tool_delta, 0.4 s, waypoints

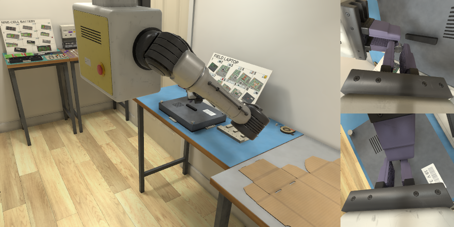R 132 512 1238, -18 67 72, 97 0 24, 16. L 134 494 1270, 15 74 -65, -18 67 72, 14. Base. Camera 624, 1 44 90, 100 -3 0

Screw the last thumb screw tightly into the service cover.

R491505443500496500500 L485538474477489483486 B500500500
